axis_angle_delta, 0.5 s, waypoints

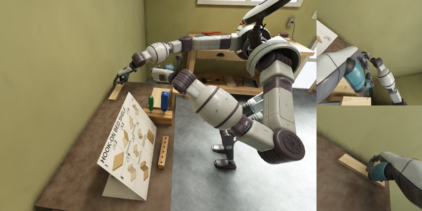R 1019 42 63, 8 0 -100, 100 3 8, 0, tips 45 95 117, 40 136 150, 8 50 80. L 680 287 359, 0 -100 -10, -95 -3 31, 4, tips 24 -41 133, 27 -76 135, 9 -54 93. Base. Camera 593 1091 727, 11 -77 -62, -99 -14 1

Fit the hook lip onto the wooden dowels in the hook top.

right position: 1.0 0.0 -1.9; rotation: 0.17 -0.98 -0.06 0.5; thumb: 0.0 0.0 0.0; index: 0.0 0.1 0.0; middle: 0.0 0.0 0.0
left position: 0.0 0.0 0.0; thumb: 0.0 0.0 0.0; index: 0.0 0.0 0.0; middle: 0.0 0.0 0.0
base: 0.0 0.0 0.0
